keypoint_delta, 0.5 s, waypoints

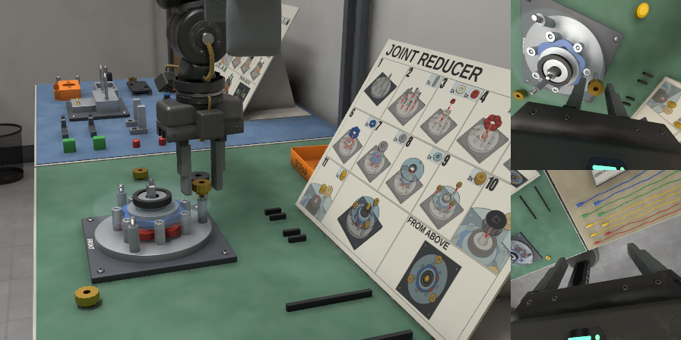R -10 28 303, 0 100 0, 15 0 -99, 110. L -74 316 817, 0 100 0, 89 0 45, 36. Base. Camera 398, 0 34 94, 100 -1 0

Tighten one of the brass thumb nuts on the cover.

R500500500 L500500500449500530551500469 B500500500
